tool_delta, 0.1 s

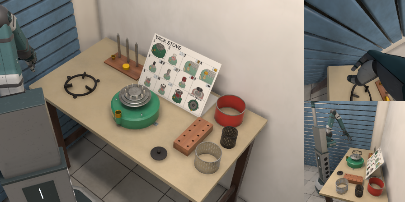R -614 1246 1519, 0 100 6, -10 -6 99, 7, tips 15 31 124, 15 63 125, 7 43 74. Base. Camera 1427, 0 70 71, 100 0 0

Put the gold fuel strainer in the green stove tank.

R500498499500500500499t500500500i500500500m500500500 B522500500
